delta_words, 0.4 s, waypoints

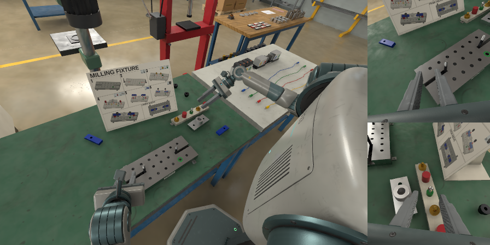R 172 651 733, -68 70 -22, -30 0 95, 49. L -141 611 261, -11 69 72, 99 0 15, 28. Camera 1603, 8 75 66, 99 -10 0

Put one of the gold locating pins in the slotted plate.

R right 13 down 6 away 29 tipaway 0 L right 0
